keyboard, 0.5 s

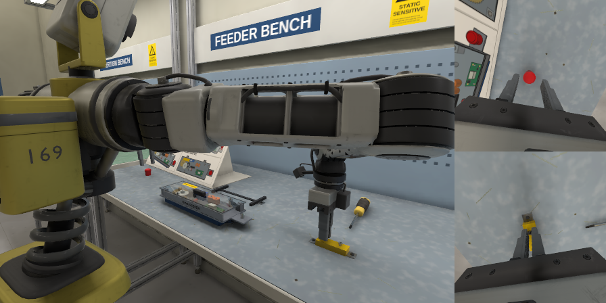R 234 311 553, 0 100 0, 67 0 75, 8. L -372 280 1142, 13 98 -12, -67 0 -74, 45. Base. Camera 343, 0 20 98, 100 0 0

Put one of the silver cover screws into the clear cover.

R> a11 r48 w7 x8
